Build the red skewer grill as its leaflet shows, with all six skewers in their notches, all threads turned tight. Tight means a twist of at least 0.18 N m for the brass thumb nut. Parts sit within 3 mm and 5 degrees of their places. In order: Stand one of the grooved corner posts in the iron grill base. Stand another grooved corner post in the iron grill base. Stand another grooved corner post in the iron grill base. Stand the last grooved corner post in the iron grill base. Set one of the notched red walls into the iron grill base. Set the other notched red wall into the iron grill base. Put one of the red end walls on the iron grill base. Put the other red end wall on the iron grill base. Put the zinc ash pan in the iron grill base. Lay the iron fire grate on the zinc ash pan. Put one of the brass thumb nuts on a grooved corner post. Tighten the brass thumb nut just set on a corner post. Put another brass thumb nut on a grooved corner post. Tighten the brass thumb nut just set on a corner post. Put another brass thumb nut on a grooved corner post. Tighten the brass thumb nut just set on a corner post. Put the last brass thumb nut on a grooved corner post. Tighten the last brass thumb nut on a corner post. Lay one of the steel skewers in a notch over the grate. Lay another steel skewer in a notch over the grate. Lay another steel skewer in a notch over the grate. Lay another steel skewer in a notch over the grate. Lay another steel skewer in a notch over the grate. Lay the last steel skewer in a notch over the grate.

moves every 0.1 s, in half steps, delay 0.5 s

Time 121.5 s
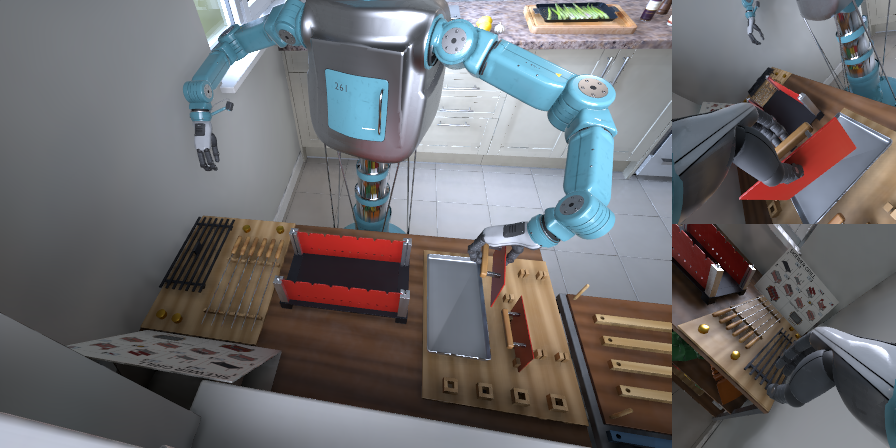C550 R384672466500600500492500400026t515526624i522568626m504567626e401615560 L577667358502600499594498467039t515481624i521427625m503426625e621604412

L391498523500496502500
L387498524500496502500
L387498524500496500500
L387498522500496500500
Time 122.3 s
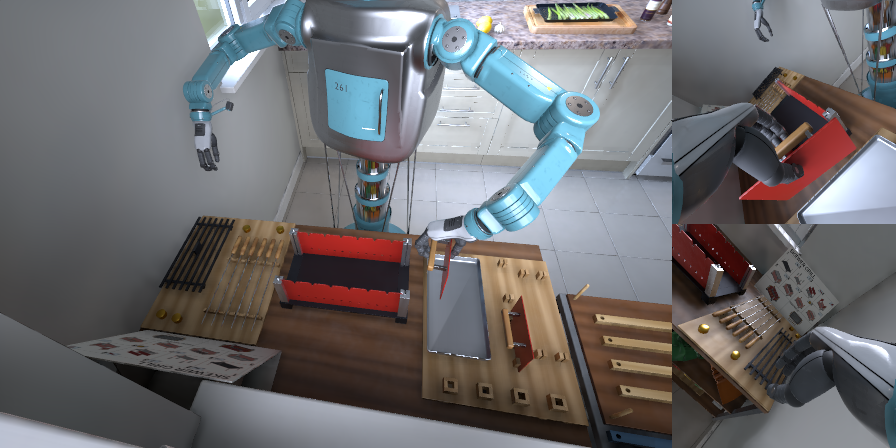C550 R384672466500600500492500400026t515526624i522568626m504567626e400614560 L545668365502600500596498471039t515481624i521427625m503426625e615611408

L387498522500496500500
L389498522500496500500t502466489
L389498524500496502500
L389500524500496502500
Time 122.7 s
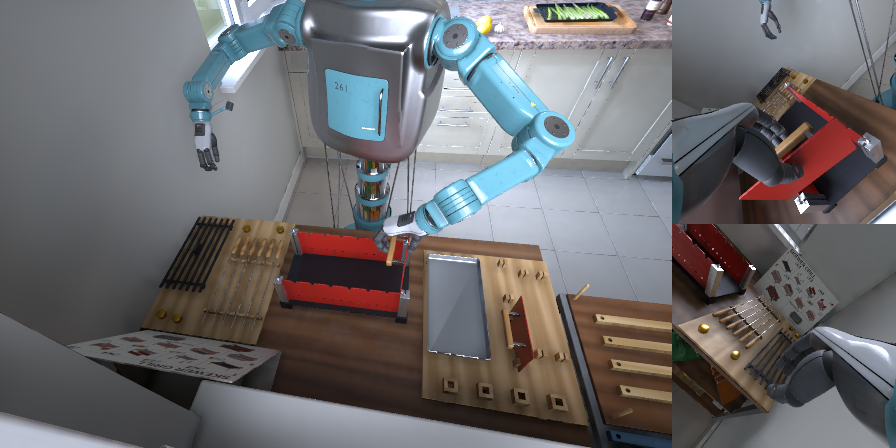C550 R384672466500600500492500400026t515526624i522568626m504567626e400614559 L524668370502600500596498473039t515481624i521427625m503426625e603618402

L387498524498496502500
L387498522498496502500
L387498522500496500500
L387498524500496500500
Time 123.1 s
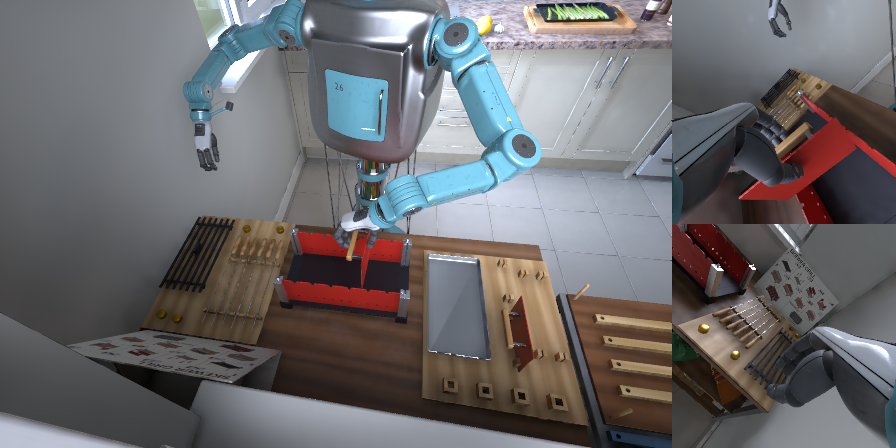C550 R384672466500600500492500400026t515526624i522568626m504567626e400615560 L500668375501600500597499476039t515481624i521427625m503426625e586624397

L389498524498496502500
L397498521498496502500
L410500519500496502500
L432498513
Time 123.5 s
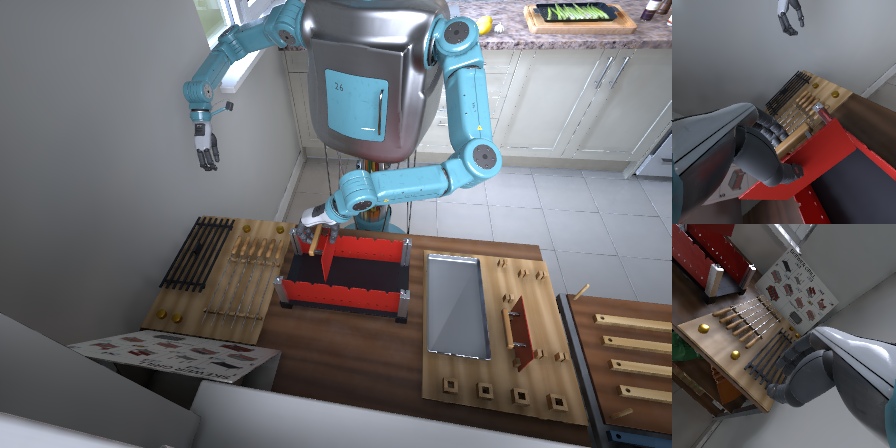C550 R384672466500600500492500400026t515526624i522568626m504567626e400615560 L474669380501600500598499479039t515481624i521427625m503426625e566627395

L455498509498498500500
L479498504
L494498501
hold
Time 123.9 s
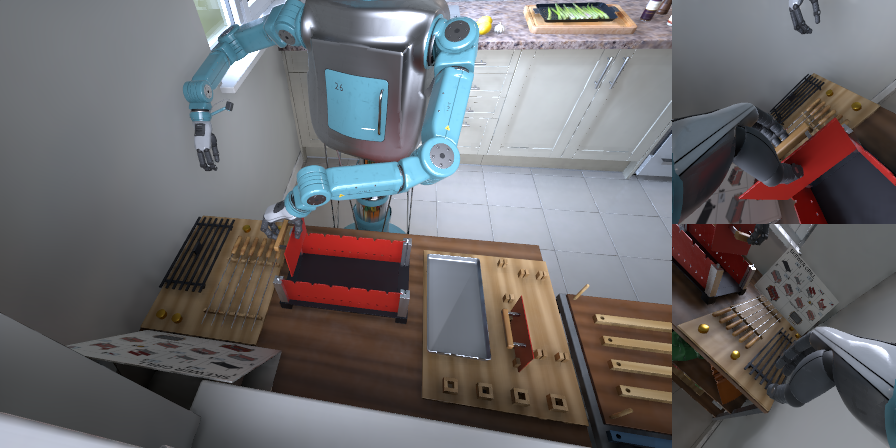C550 R384672466500600500492500400026t515526624i522568626m504567626e400615560 L451669385501600500598499482039t515481624i521427625m503426625e544626398

hold
hold
hold
hold
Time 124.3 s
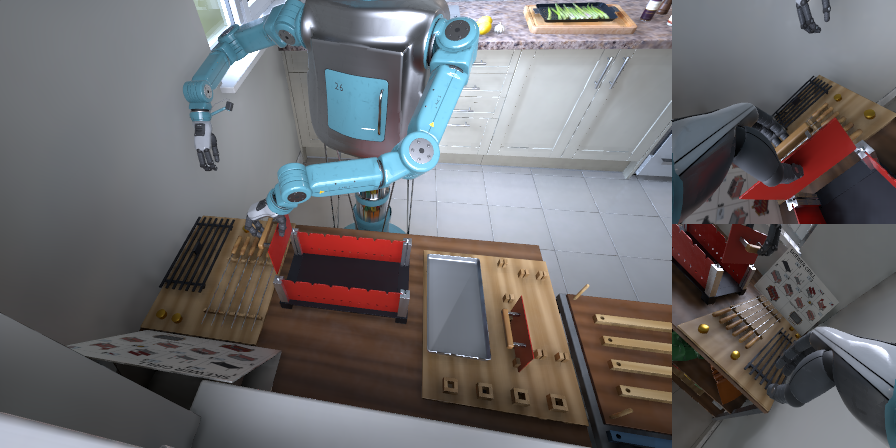C550 R384672466500600500492500400026t515526624i522568626m504567626e400615560 L443669387501600500599499483039t515481624i521427625m503426625e534624401

L500500500
L500504502
L502508504498500500500e504498498
L502508504496500500500
L502508502
L500510502498500498500
L500508502498500498500
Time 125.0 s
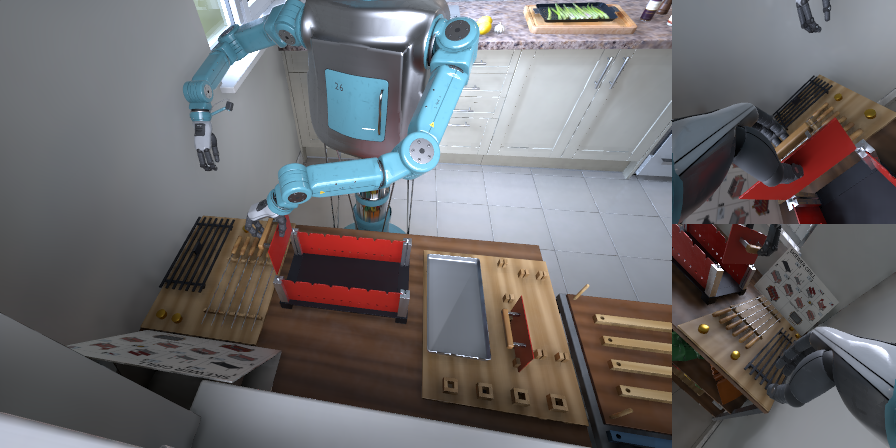C550 R384672466500600500492500400026t515526624i522568626m504567626e401615560 L443669387500600500599500483039t515481624i521427625m503426625e534624401

L500508502498500500500
L502508502
L502506502
L500504502502500498500
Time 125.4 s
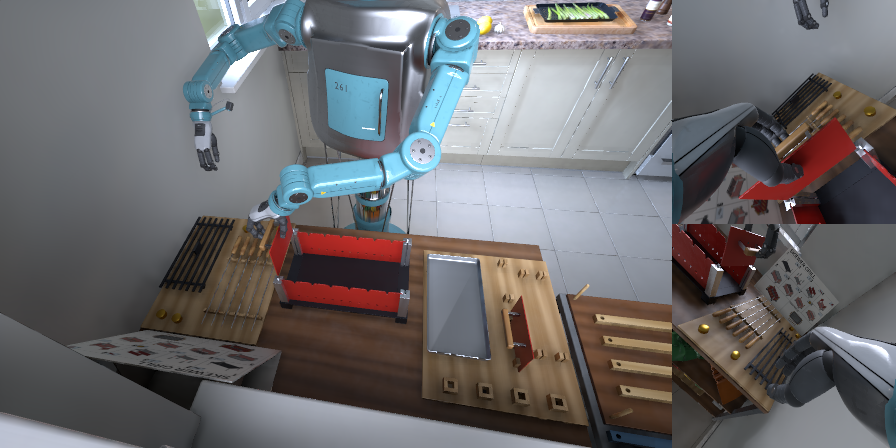C550 R384672466500600500492500400026t515526624i522568626m504567626e400614560 L443671388500600498599500484039t515481624i521427625m503426625e535624401

L498506500504500498500
L498504498
L500504496504500500500
L500502498
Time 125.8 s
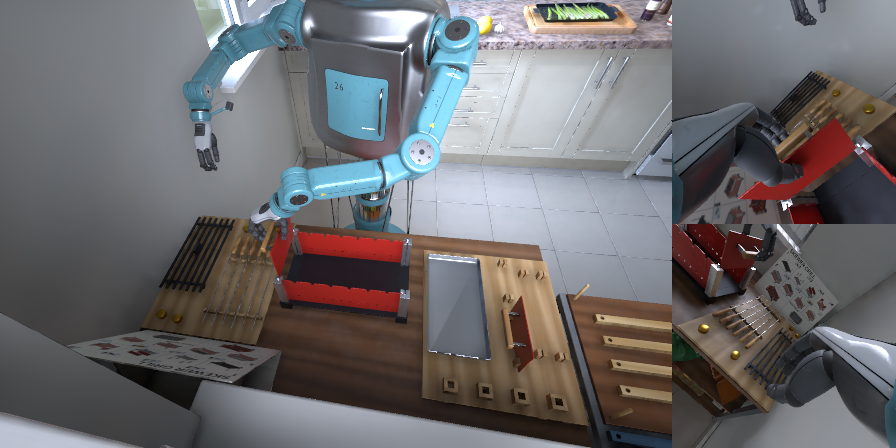C550 R384672466500600500492500400026t515526624i522568626m504567626e400614560 L443674388501600497599499484039t515481624i521427625m503426625e535625402

L500502498
hold
hold
L500496502
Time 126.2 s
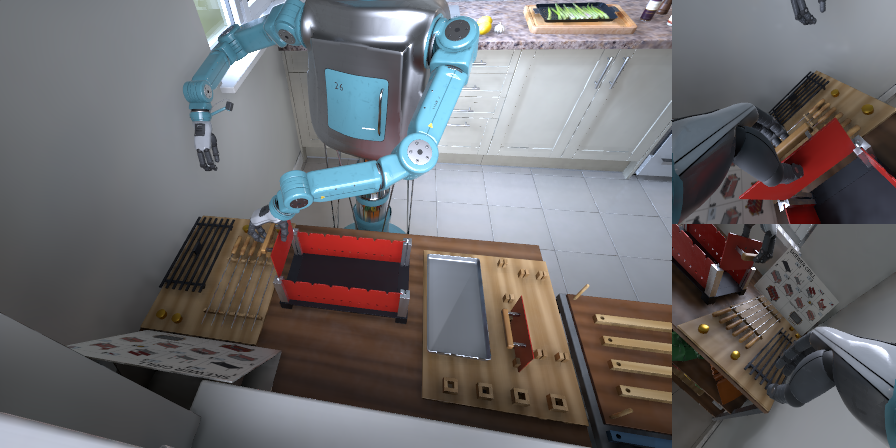C550 R384672466500600500492500400026t515526624i522568626m504567626e400614560 L443675388501600499599499484039t515481624i521427625m503426625e534626402

hold
L500498500500500498500
hold
hold
hold
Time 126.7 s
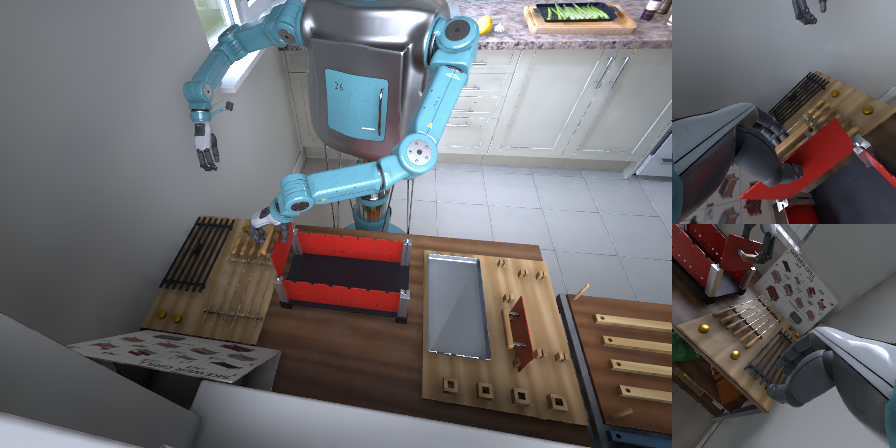C550 R384672466500600500492500400026t515526624i522568626m504567626e400614560 L443676388501600500599499484039t515481624i521427625m503426625e534626403

hold
hold
L500504500
L500514500
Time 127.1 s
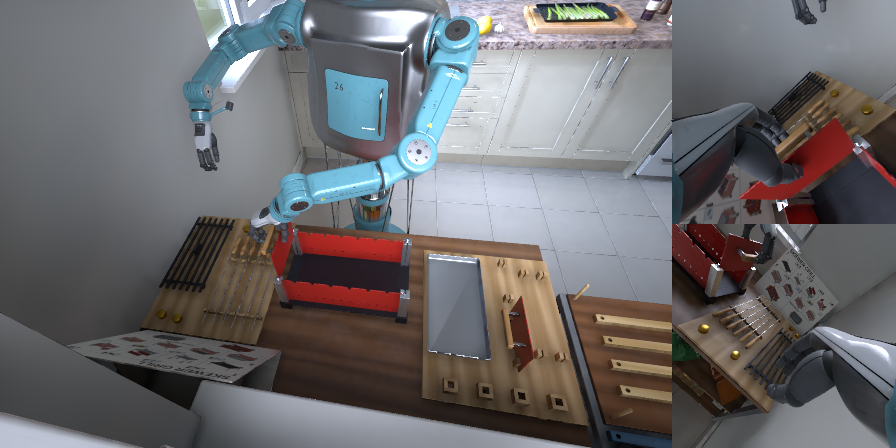C550 R384672466500600500492500400026t515526624i522568626m504567626e400614560 L443676388501600500599499484039t515481624i521427625m503426625e533626403

L500528500
L500538500
L500548500
L500554500498500500500
L500558502
L500556500
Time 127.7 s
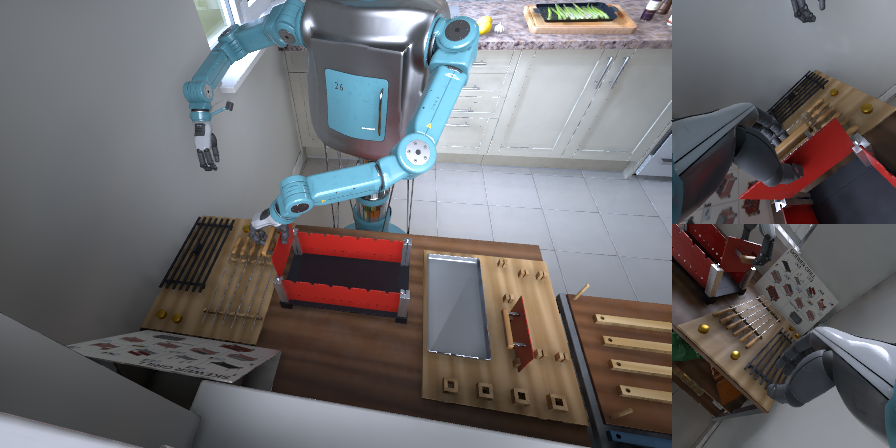C550 R384672466500600500492500400026t515526624i522568626m504567626e400614560 L443678388501600500599499483039t515481624i521427625m503426625e533626403

L500546500
L500534500
L500524500
L500518500e492498503
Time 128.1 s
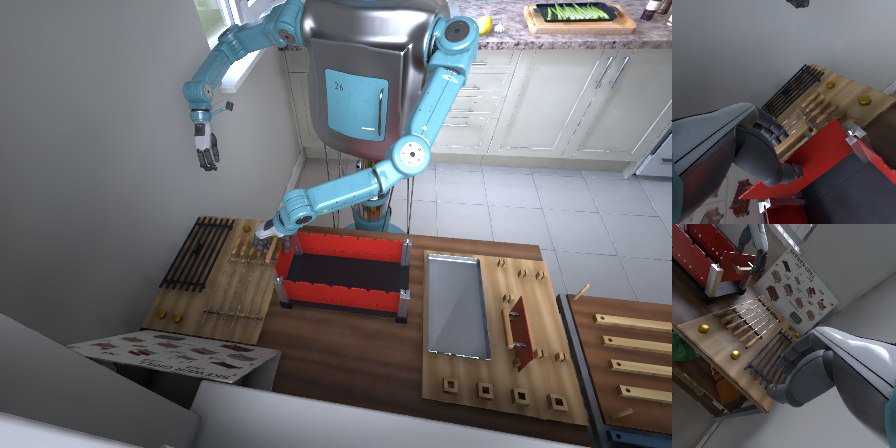C550 R384672466500600500492500400026t515526624i522568626m504567626e400614560 L443689388501600500599499483039t515481624i521427625m503426625e531629406

L500510500e496496500
hold
hold
hold
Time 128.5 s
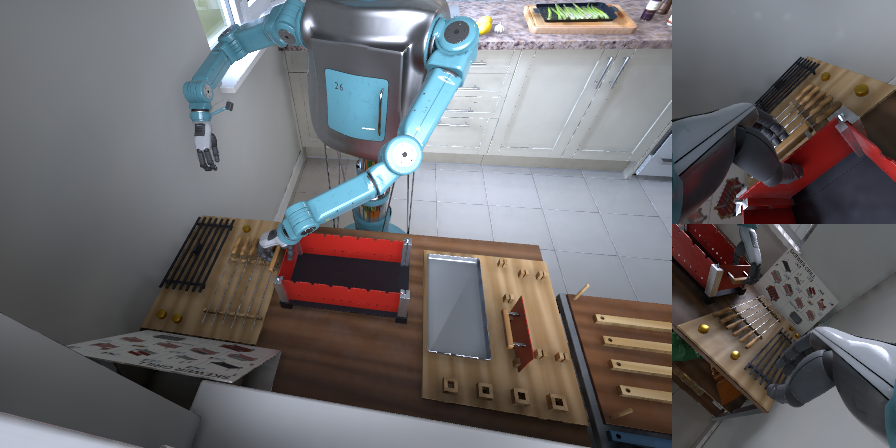C550 R384672466500600500492500400026t515526624i522568626m504567626e400614560 L443699388501600500599499483039t515481624i521427625m503426625e527631410

Lt501482496i500512497m501506498
Lt499500500i500501500m500501500
L500498500t500501500i500499500m500499500
L500496500t500501500i500498500m500498500
L502484500t500501500i500498500m500498500e510490485
L500468500t500502500i500498500m500497500e521486476
L500442500502494500500t500508499i500492500m500492500e532484467
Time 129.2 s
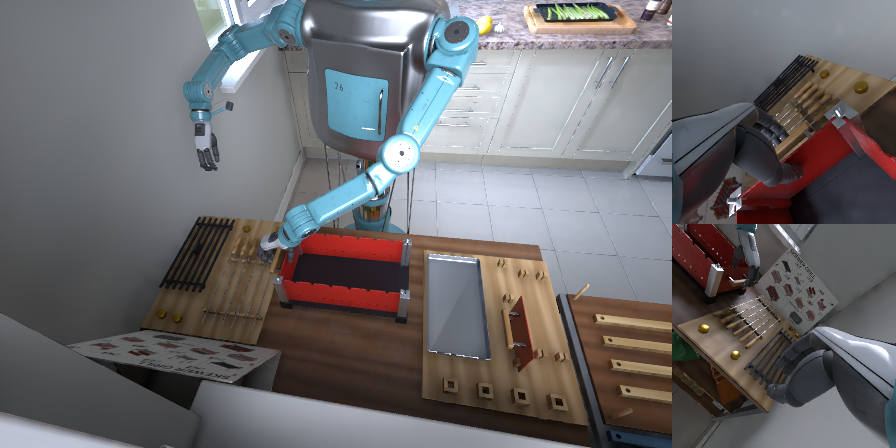C550 R384672466500600500492500400026t515526624i522568626m504567626e401614560 L443701388501600500599499483039t515481624i521427625m504426625e526631411

L500428500502488500500t500507500e534482465
L502448500500490500500t500505500m500496500
Lt500501500m500499500
hold
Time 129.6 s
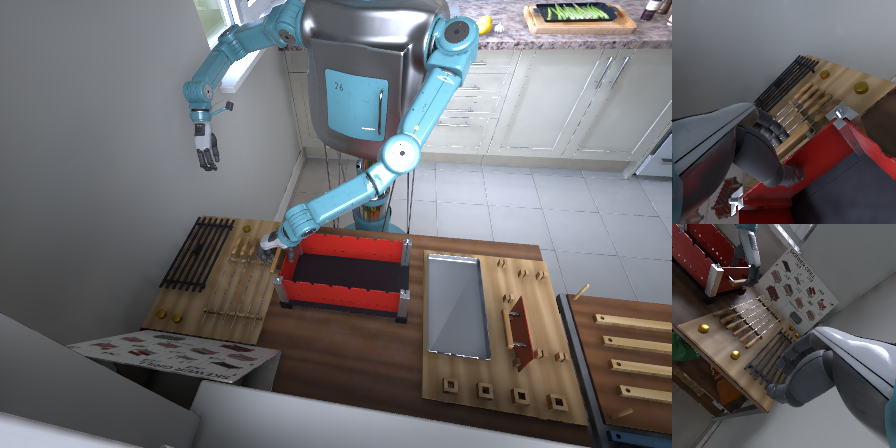C550 R384672466500600500492500400026t515526624i522568626m504567626e400614560 L443699388502600499599498483045t515484625i521424625m504424625e527630410

L498500500
hold
L506490497500492500500
L521476492500478500500
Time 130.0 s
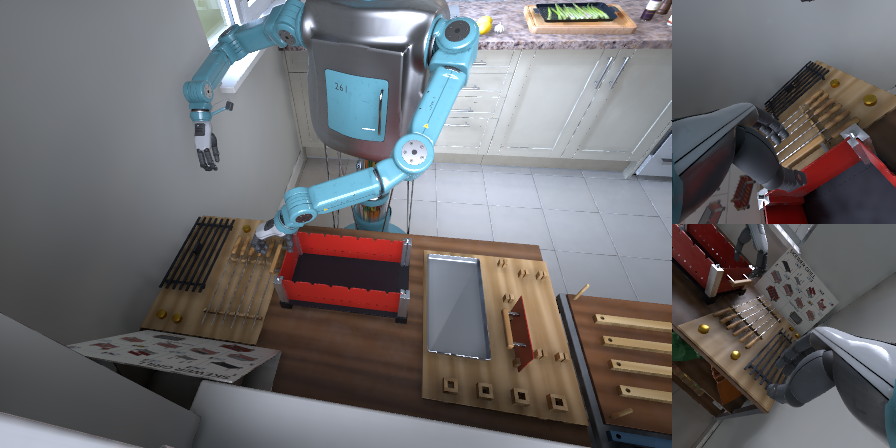C550 R384672466500600500492500400026t515526624i522568626m504567626e401615560 L443687387501600500599499489059t515490624i521417625m504417625e533627403

L540472486500466502500
L558484480500462502500
L569498477500462500500
L571502475500462500500
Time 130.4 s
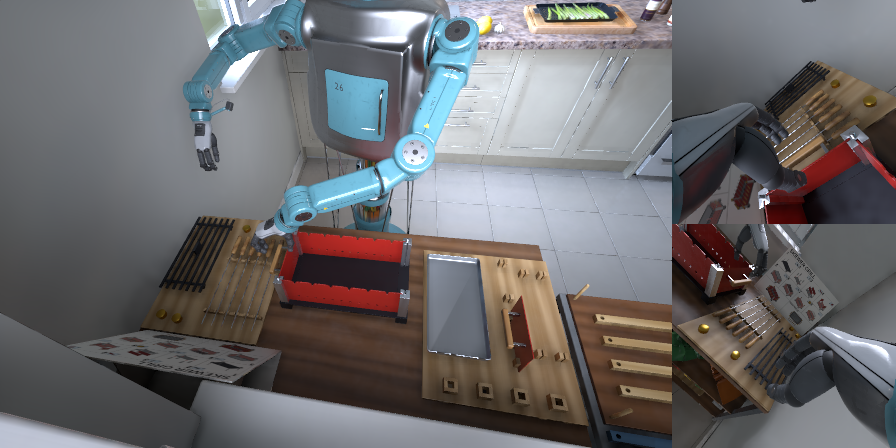C550 R384672466500600500492500400026t515526624i522568626m504567626e400615560 L443687388501600500599499489058t515490624i521416625m504417625e533627403

L571500475500462500500
L571500475502462500500
L571500475502462500500
L571500475500464500500
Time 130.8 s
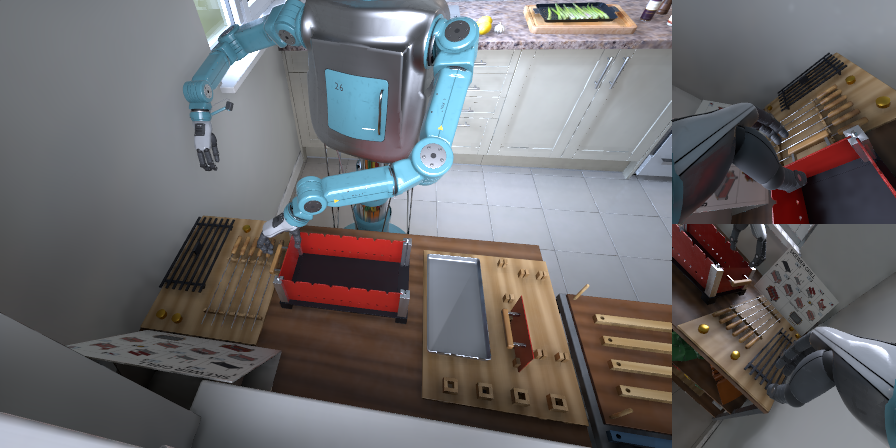C550 R384672466500600500492500400026t515526624i522568626m504567626e401615560 L450683385501600499599499511058t515490624i521416625m504417625e545628399

L571500475500464500500
L571502475500462500500
L571502475500462500500e551498507
L571500475500462500500
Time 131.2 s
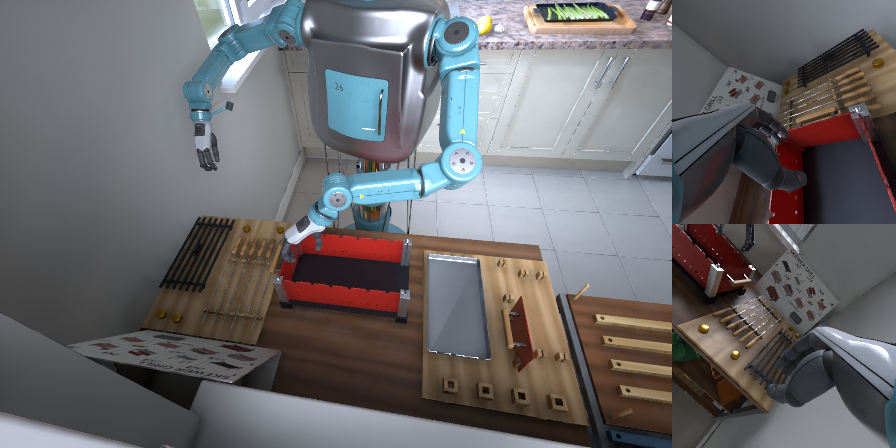C550 R384672466500600500492500400026t515526624i522568626m504567626e401615560 L465683379500600500593500538058t515490624i521416625m504417625e560631398

L571500475500462498500
L571502475500462498500
L571500473500464500500
L571500473498464500500
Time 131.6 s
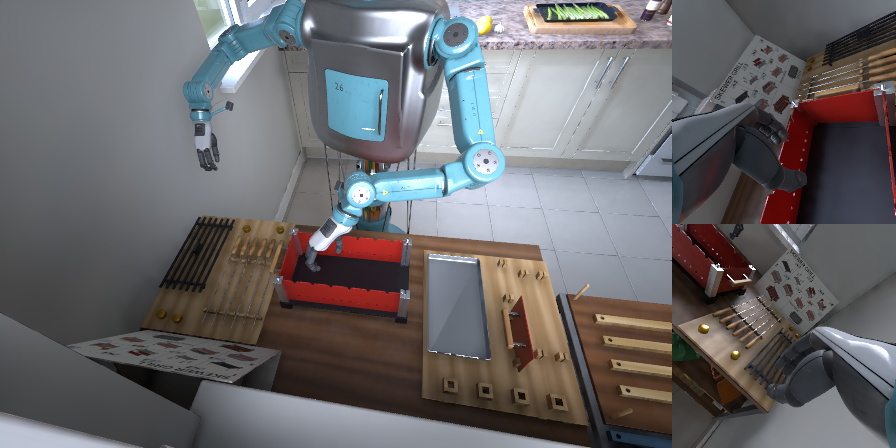C550 R384672466500600500492500400026t515526624i522568626m504567626e401615560 L479683375500600500581500559058t515490624i521416625m504417625e572633399

L571500475498462500500
L571502475500462500500
L571502475500462500500e534488506
L571500475500462498500
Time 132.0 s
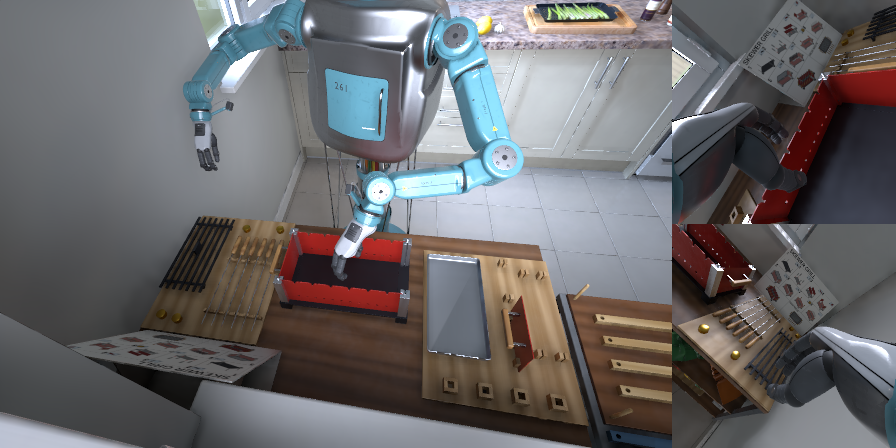C550 R384672466500600500492500400026t515526624i522568626m504567626e401614560 L496683369500600500559500581058t515490624i521416625m504417625e583632401

L571500475500462498500
L571500475500462500500
L571500475500464500500
L571500475498462498500
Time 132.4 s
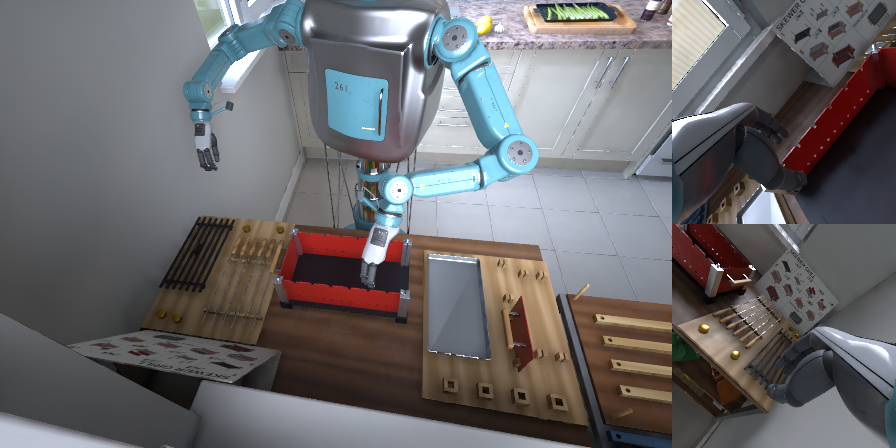C550 R384672466500600500492500400026t515526624i522568626m504567626e401614560 L511683363499600499534501594058t515490624i521416625m504417625e591632404

L571500475498462498500
L569500475500462500500
L571500473500462500500
L571500475500462498500e516486502
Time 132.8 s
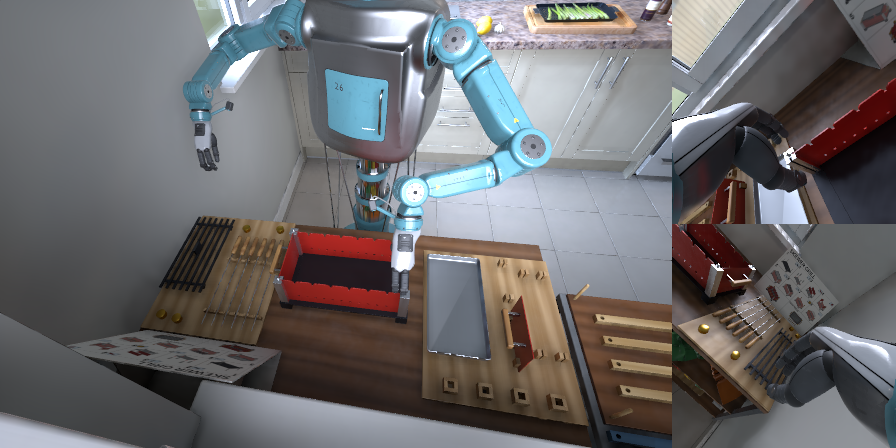C550 R384672466500600500492500400026t515526624i522568626m504567626e401615560 L526683357500600499507501600058t515490624i521416625m504417625e598629405

L571500475500464498500e514484501
L571500475498464500500e514488503
L571502475498462500500e512492503
L571500475500462500500
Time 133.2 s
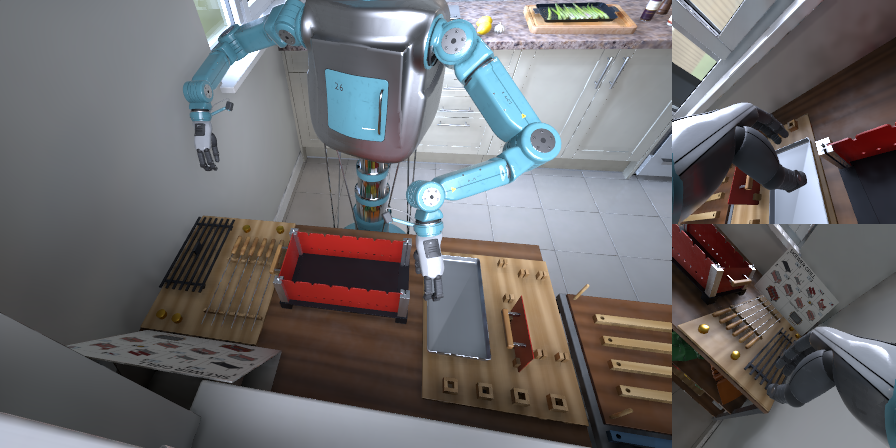C550 R384672466500600500492500400026t515526624i522568626m504567626e401615560 L541683352500600499479501598058t515490624i521416625m504417625e603627407

L569498475500462498500
L571500475500462498500
L571500475500462498500
L571500473498462500500
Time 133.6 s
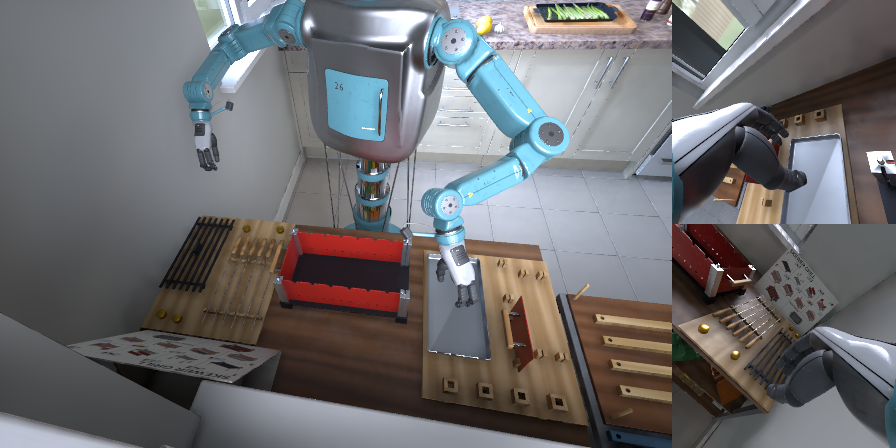C550 R384672466500600500492500400026t515526624i522568626m504567626e400614560 L554683347501600499457501590058t515490624i521416625m504417625e606625408

L569502475498464500500
L565506477498464498500
L556514480500462498500
L548524483500462500500
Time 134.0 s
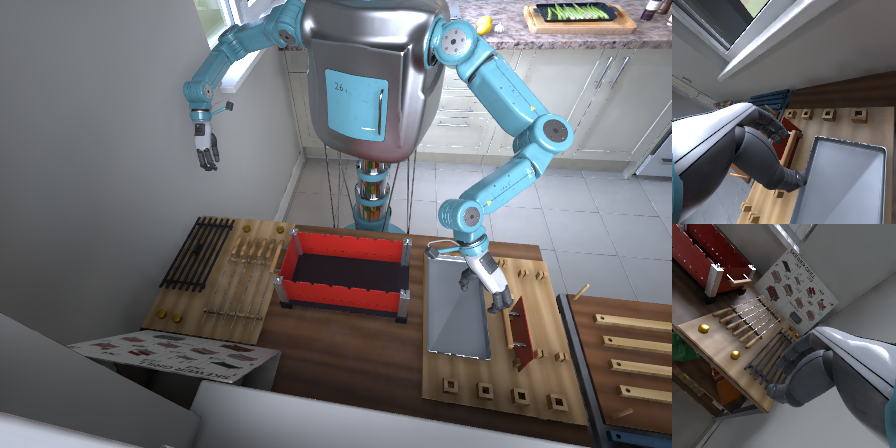C550 R384672466500600500492500400026t515526624i522568626m504567626e401615560 L569683342501600499433502574058t515490624i521416625m504417625e607623408

L537532488498464500500
L523540490498468498500
L513540495500474498500
L504532498500480498500
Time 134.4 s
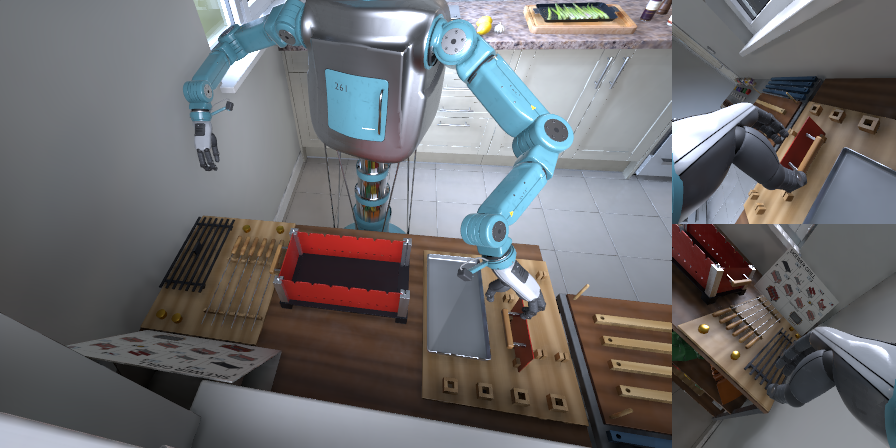C550 R384672466500600500492500400026t515526624i522568626m504567626e401615560 L586683336502600499414502551058t515490624i521416625m504417625e606623407

L502520500498488498500
hold
L500502500500500500500
hold
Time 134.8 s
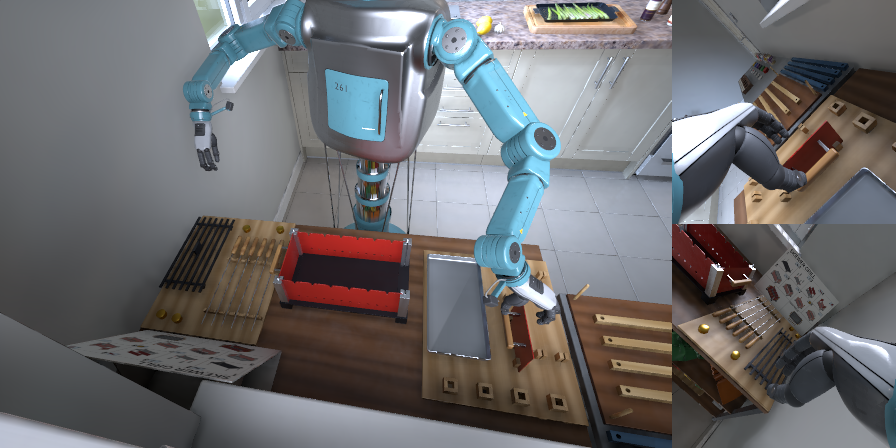C550 R384672466500600500492500400026t515526624i522568626m504567626e400615560 L594690333502600499404502526058t515490624i521416625m504417625e599627405

hold
hold
hold
hold
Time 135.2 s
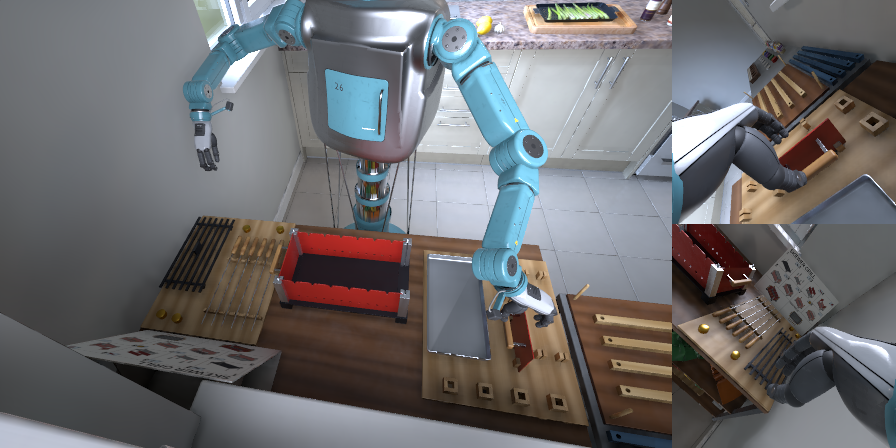C550 R384672466500600500492500400026t515526624i522568626m504567626e400615560 L594694332503600499401503516058t515490624i521416625m504417625e594629403

L500514502
L500528502
L500542502
L500546500t500497500i500503500m500503500
L498544502t500494500i500505500m500505500
L500534500i500505500
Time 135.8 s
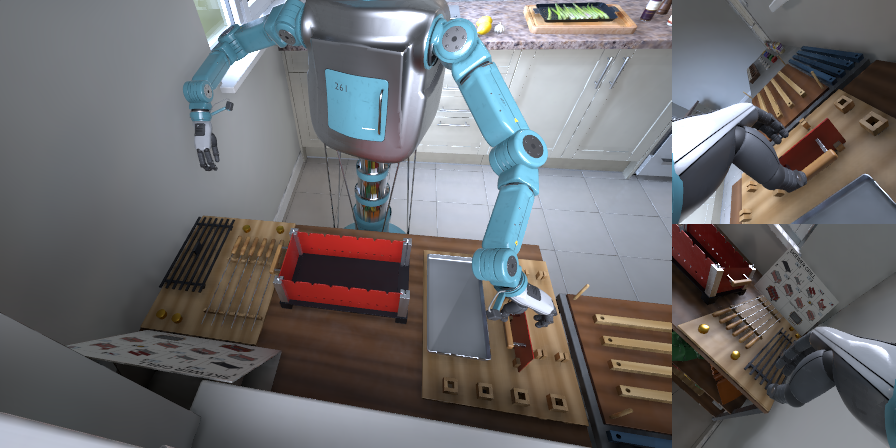C550 R384672466500600500492500400026t515526624i522568626m504567626e400615560 L594695332503600500401503517058t515490624i521416625m504417625e594629403

L500520500498502500500t500495500i500505500m500505500
Lt500496500i500505500m500505500
Lt500496500i500505500m500505500
Lt500496500i500505500m500499500
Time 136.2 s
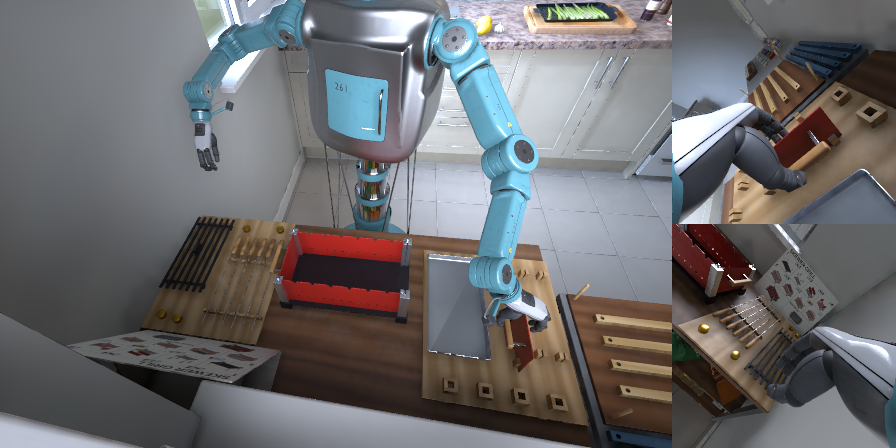C550 R384672466500600500492500400026t515526624i522568626m504567626e400615560 L594704333503600500401503517056t515489624i521418625m504418625e590632403

Lt501500500i500501500m500501500
Lt501488498i500508499m500505499
L500500500t502475494i499517496m501510497
Lt503467490i499523494m501512497
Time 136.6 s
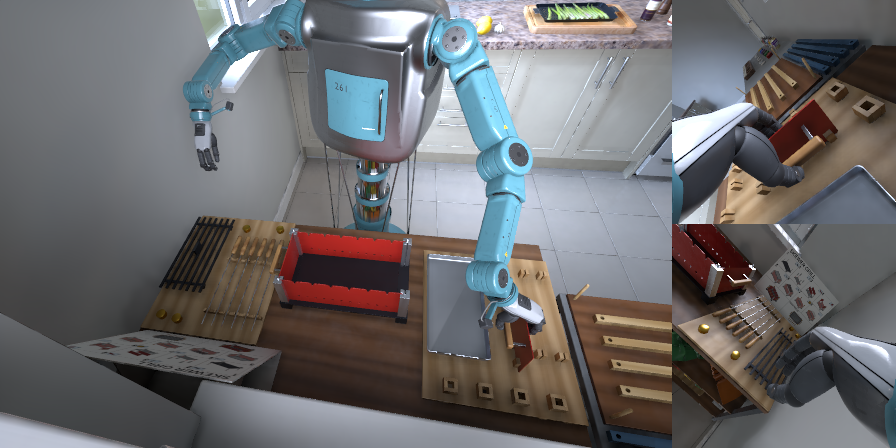C550 R384672466500600500492500400026t515526624i522568626m504567626e400615560 L594707333503600499402503518044t515483624i521424626m504424625e588634403

hold
Lt503467490i499523494m500513497
hold
L500492500
L500478500i500523493e516486498
L500456500500504500500
L500434500500512500500
L500422500500520500500
L500420500500528500500
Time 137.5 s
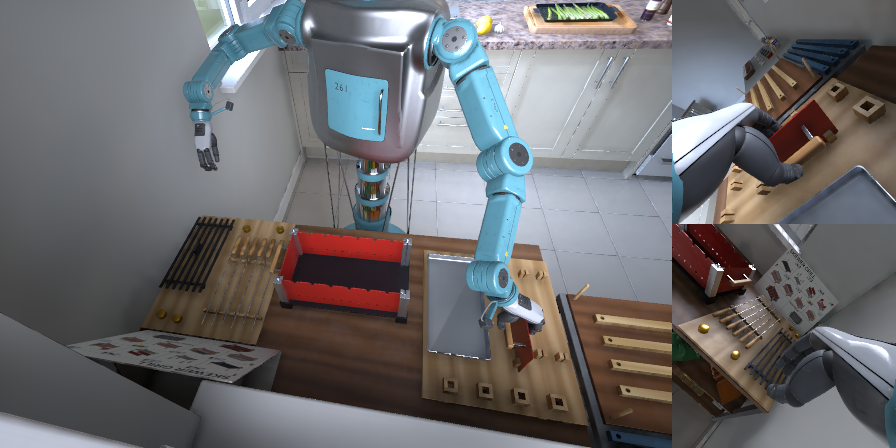C550 R384672466500600500492500400026t515526624i522568626m504567626e400615560 L594707333503600499402503518039t515480624i521426625m504426625e588633403

L500424500502534500500
L500428500502538500500
L500430500500538500500
L500432500500538500500
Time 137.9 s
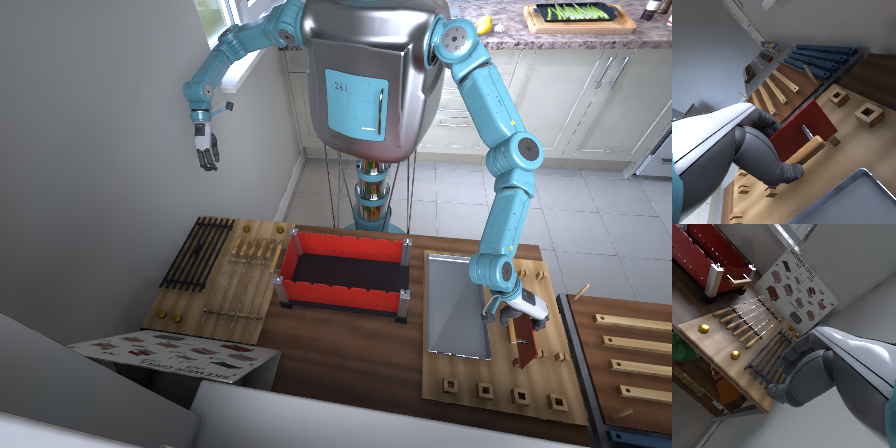C550 R384672466500600500492500400026t515526624i522568626m504567626e400614560 L594701333503600499402503520039t516480624i521426625m504426626e594630404

L492438499500538502500
L480448496500538502500
L466464494502536500500
L453478491502536500500
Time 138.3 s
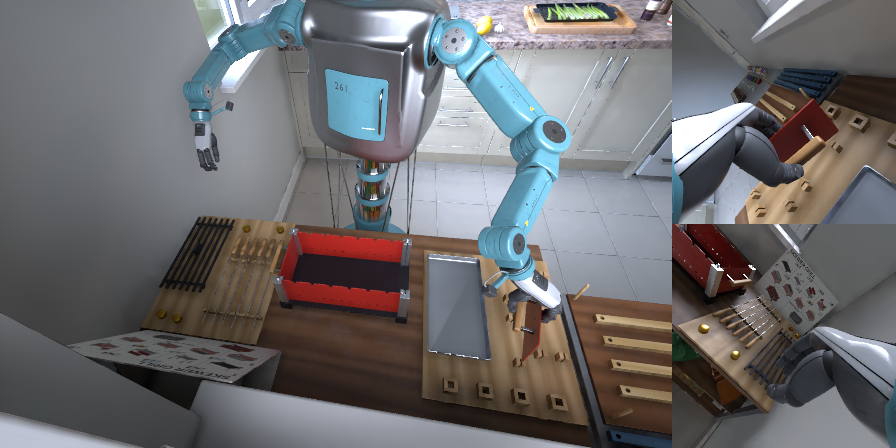C550 R384672466500600500492500400026t515526624i522568626m504567626e401614560 L594684333503600499410503544039t516481624i521427625m504426626e607622407

L441488488500538500500
L435494489500538500500
L433496489500536500500
L433500489500536500500e481508486
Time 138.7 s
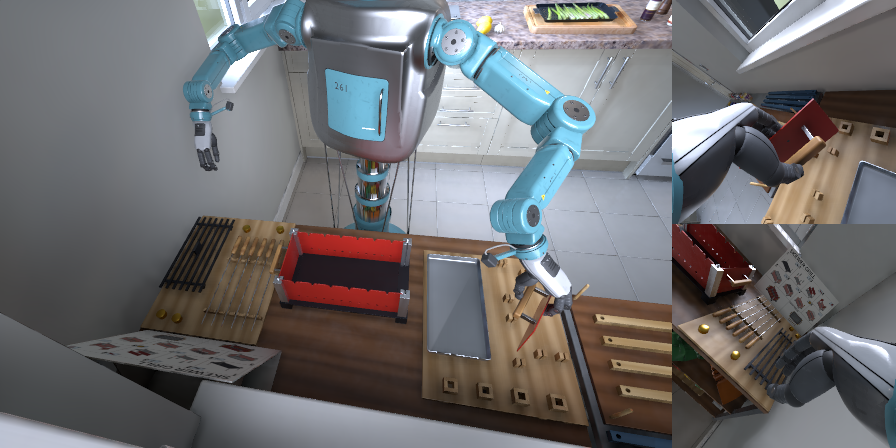C550 R384672466500600500492500400026t515526624i522568626m504567626e401614560 L592671333501600498426502567039t516481624i521427625m504426626e615614410

L433498489498538500500
L437498491498538502500
L442498496500538502500
L446498500500538500500
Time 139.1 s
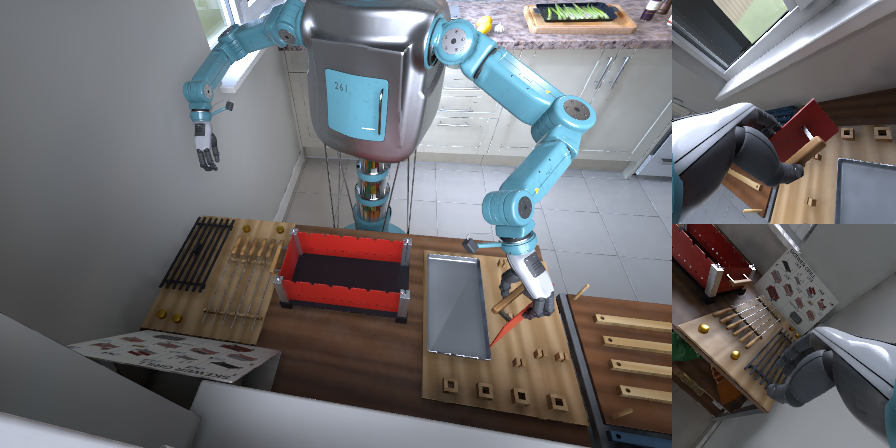C550 R384672466500600500492500400026t515526624i522568626m504567626e400614560 L582669331501600499444502583039t516481624i521427625m504426626e614614409

L449496503500538500500
L455496505500536500500
L461498510500536502500
L464498514500538502500
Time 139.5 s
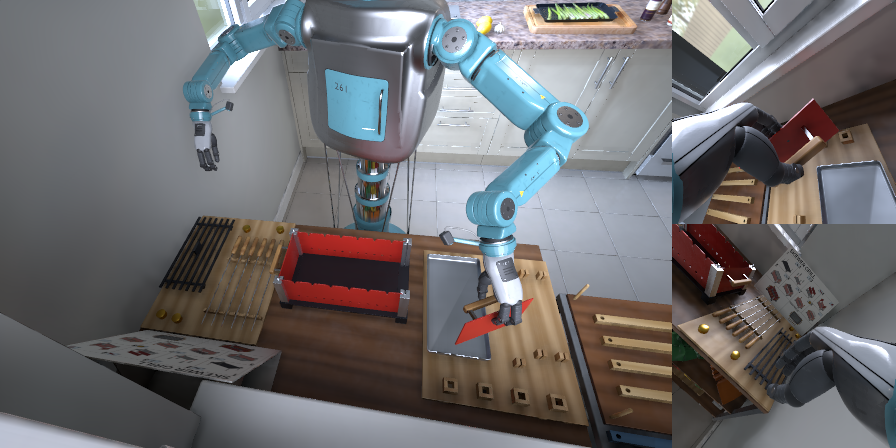C550 R384672466500600500492500400026t515526624i522568626m504567626e400614560 L566669328501600498472502596039t516481624i521427625m504426626e610616406

L468498517500538500500
L472498521500538500500
L475498524500538500500
L479498526500536500500t502466489i499522494
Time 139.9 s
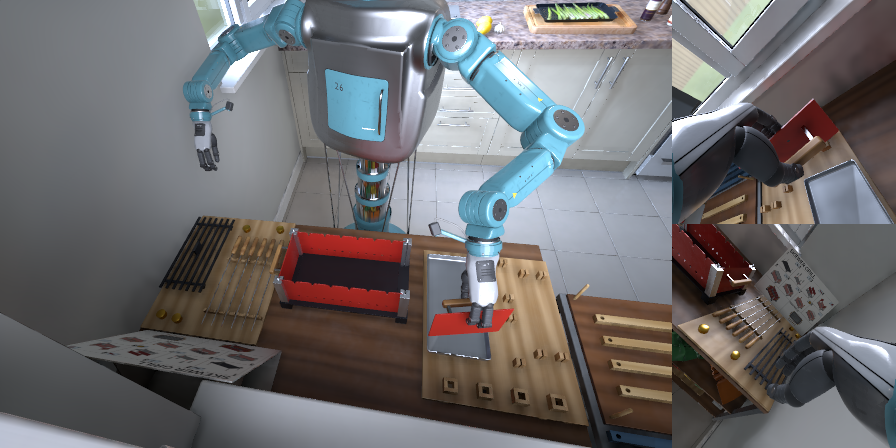C550 R384672466500600500492500400026t515526624i522568626m504567626e400614560 L556669329501600499499501600039t516481624i521427625m504426626e608617405

L481498528500536500500
L485496531500538500500
L486496533500538502500
L488496535500538502500
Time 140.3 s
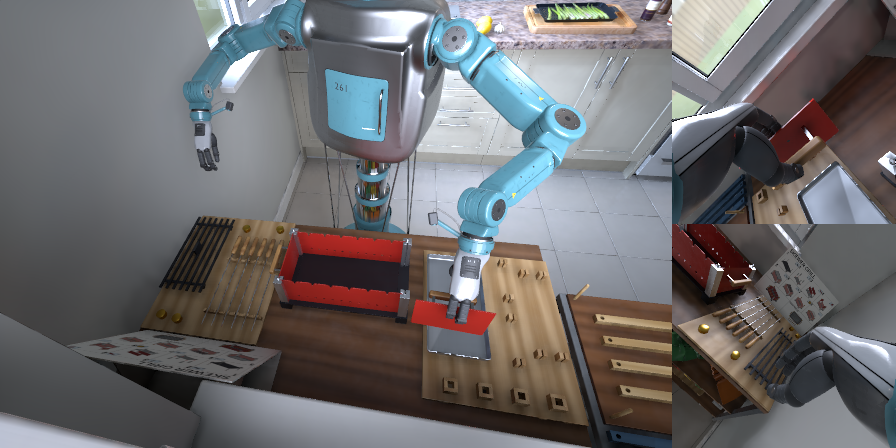C550 R384672466500600500492500400026t515526624i522568626m504567626e400614560 L549669332500600499527501596039t516481624i522427625m504426626e610616406

L492498535500536500500
L492498535500536500500
L492498535500538500500
L490498537500538500500
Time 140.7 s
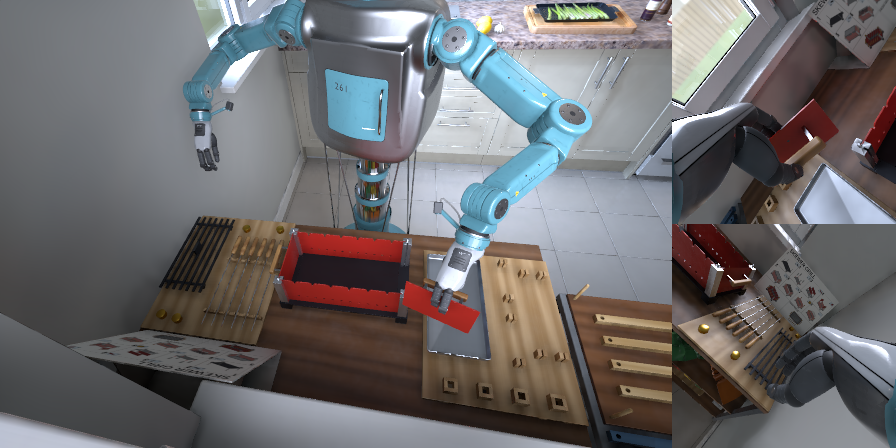C550 R384672466500600500492500400026t515526624i522568626m504567626e401615560 L545669338500600499549501587039t515480624i521427625m504426626e612614407

L492498537500538500500
L492498537502538500500
L492498535502538500500
L490498535500538500500
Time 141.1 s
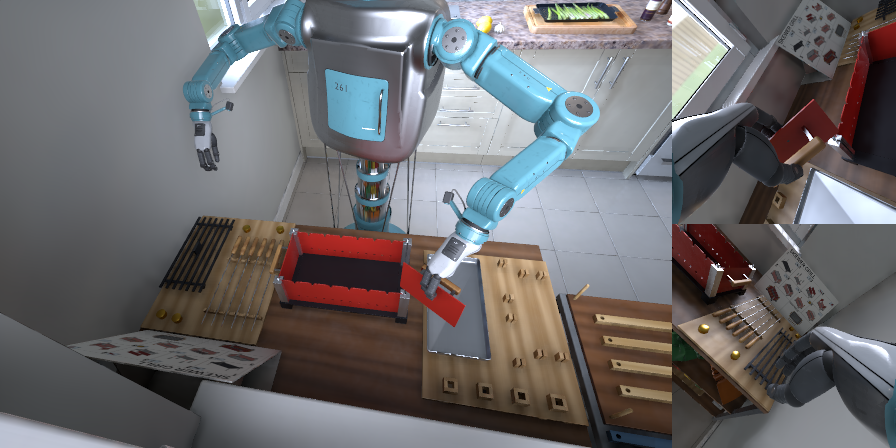C550 R384672466500600500492500400026t515526624i522568626m504567626e401615560 L543669346500600499573501568039t515480624i521427625m504426626e615611409

L490498535500536500500
L492498537500536500500
L492498537500538500500e496498496
L490498537500538500500e494502495
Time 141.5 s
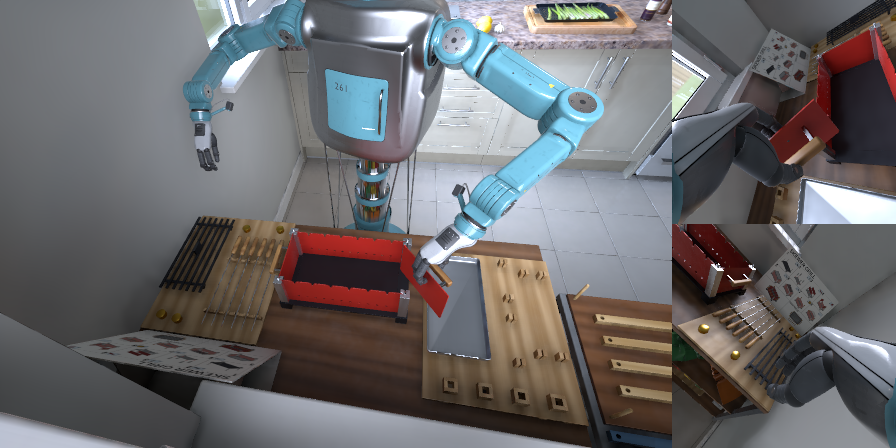C550 R384672466500600500492500400026t515526624i522568626m504567626e401615560 L541669354500600499589501545039t515480624i521427625m504426626e617610410

L490498533502536500500e492506495
L493498531502532500500e492506495
L495498524500524500500e494502495
L497498512500512500500
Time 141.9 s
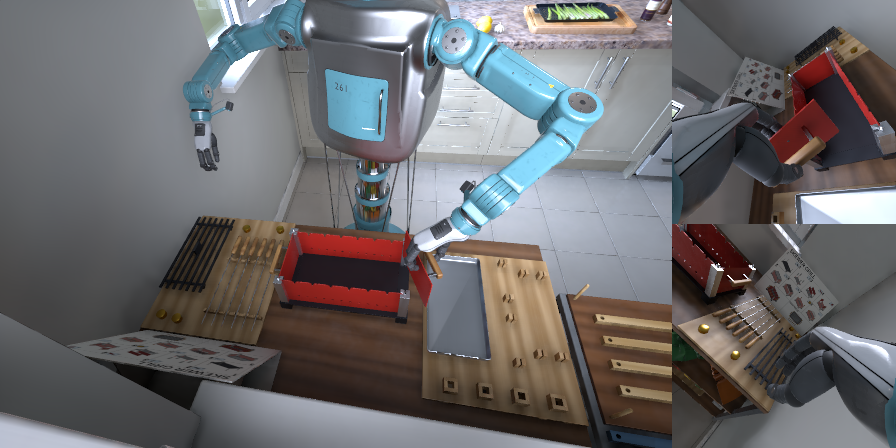C550 R384672466500600500492500400026t515526624i522568626m504567626e401615560 L539669361500600499598500519039t515480624i521427625m504426626e617610410

hold
hold
L500498504500504500500
L499498510500508500500
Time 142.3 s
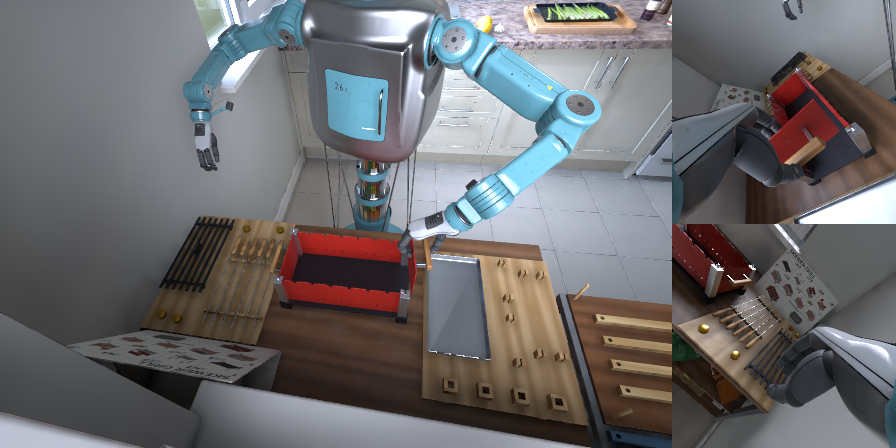C550 R384672466500600500492500400026t515526624i522568626m504567626e400614560 L538669368500600500600500496039t515480624i521427625m504426626e616611409

hold
L500498504500504500500
hold
hold
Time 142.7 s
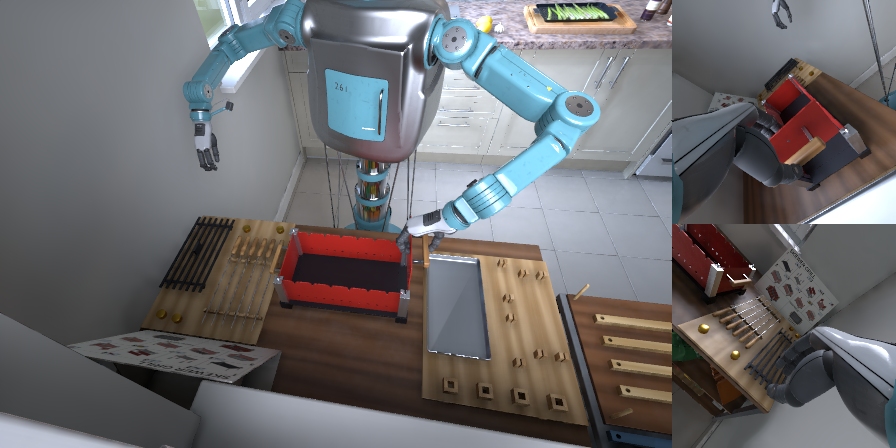C550 R384672466500600500492500400026t515526624i522568626m504567626e400614560 L537669370500600500599500487039t515480624i521427625m504426626e615611408

hold
hold
hold
L498500500
